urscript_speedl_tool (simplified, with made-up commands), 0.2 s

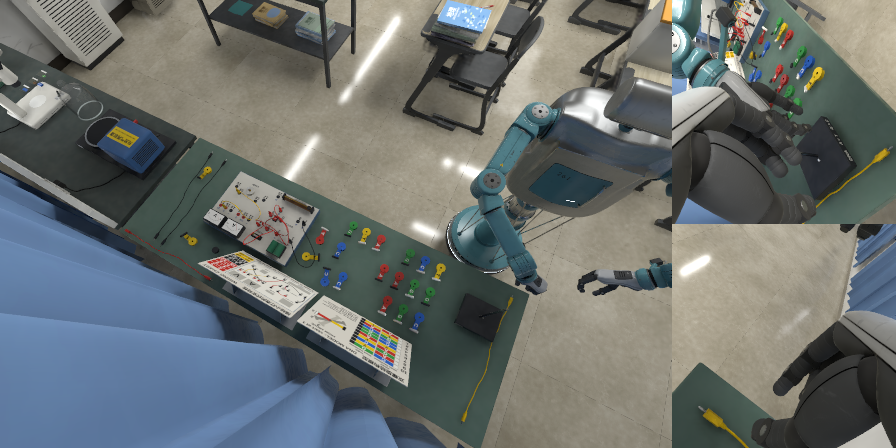R 653 1180 222, 0 100 0, 86 0 -51, 14, tips 15 26 124, 15 67 126, 6 43 74. L 809 1075 189, -13 94 -32, 92 0 -39, 26, tips 15 -27 125, 24 -67 125, 6 -67 125. Base. Camera 1378, -4 92 38, 100 5 0

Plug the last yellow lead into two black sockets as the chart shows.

right: speedl(in_tool([0.000, 0.000, 0.000, 0.00, 0.00, 0.00]), a=5)
right: rq_move(218)
right: set_thumb([0.000, 0.000, 0.000])
right: set_index([0.000, 0.000, 0.000])
right: set_middle([0.000, 0.000, 0.000])
left: speedl(in_tool([0.000, 0.000, 0.000, 0.00, 0.00, 0.00]), a=5)
left: rq_move(187)
left: set_thumb([0.000, 0.000, 0.000])
left: set_index([0.000, 0.000, 0.000])
left: set_middle([0.000, 0.000, 0.000])
set_base([-0.004, 0.058, 0.00])
